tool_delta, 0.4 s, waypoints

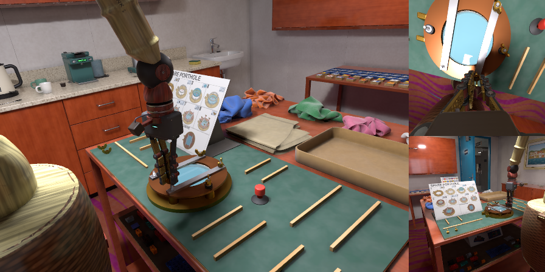R -121 381 629, -1 100 0, 82 1 -57, 14. Base. Camera 487, -3 40 92, 100 8 0

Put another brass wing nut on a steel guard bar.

R499500502499501501487 B500500500
